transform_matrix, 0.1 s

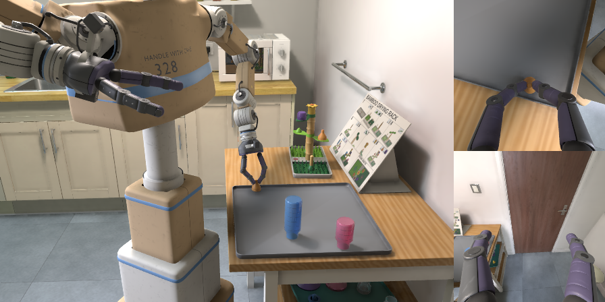R 367 -417 558, 87 40 -29, 42 -91 1, 126, tips 0 -74 146, 0 74 147. L 180 302 52, 35 -31 -88, -67 -74 0, 6, tips 0 12 146, 0 -11 147. Base. Camera 743 -890 713, -46 80 -38, 87 49 -2
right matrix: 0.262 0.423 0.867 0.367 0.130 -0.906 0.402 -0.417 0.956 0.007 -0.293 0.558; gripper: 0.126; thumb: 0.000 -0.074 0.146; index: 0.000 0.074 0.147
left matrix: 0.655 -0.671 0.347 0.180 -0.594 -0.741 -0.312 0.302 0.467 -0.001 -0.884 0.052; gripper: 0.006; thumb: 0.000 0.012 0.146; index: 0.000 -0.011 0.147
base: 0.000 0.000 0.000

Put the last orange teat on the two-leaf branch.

right matrix: 0.263 0.423 0.867 0.367 0.130 -0.906 0.402 -0.417 0.956 0.008 -0.293 0.558
left matrix: 0.701 -0.610 0.370 0.192 -0.540 -0.793 -0.283 0.325 0.466 -0.001 -0.885 0.082; gripper: 0.000; thumb: 0.000 0.005 0.144; index: 0.000 -0.001 0.143
